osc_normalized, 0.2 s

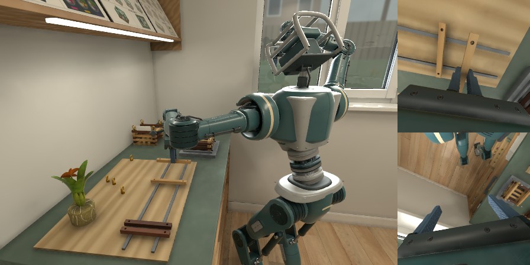R 301 -183 458, 0 0 -100, 0 100 0, 110. L 289 467 95, 0 1 -100, 82 -58 0, 15. Base. Camera -574 776 550, 84 -43 -34, -46 -89 -2

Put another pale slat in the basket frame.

[0.000, 0.000, 0.000, 0.000, 0.000, 0.000, -1.00, 0.173, -0.194, 0.138, 0.000, -0.006, -0.006, 1.00, 0.000, 0.000, 0.000]
